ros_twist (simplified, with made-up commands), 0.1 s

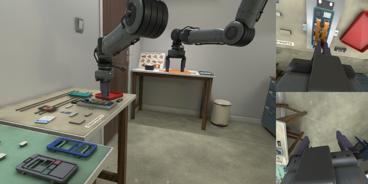R 462 -120 165, 0 0 -100, 0 -100 0, 94. L 304 324 56, 0 0 -100, 86 -51 0, 11. Base. Camera -489 376 268, 94 -26 -24, -25 -97 4

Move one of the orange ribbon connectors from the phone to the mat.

right_twist: {linear: {x: 0.000, y: 0.000, z: 0.000}, angular: {x: 0.00, y: 0.00, z: 0.00}}
right_gripper: {position: 0.094}
left_twist: {linear: {x: -0.162, y: 0.005, z: -0.002}, angular: {x: 0.00, y: 0.00, z: 0.00}}
left_gripper: {position: 0.000}
cmd_vel: {linear: {x: 0.000, y: 0.000}, angular: {z: 0.00}}
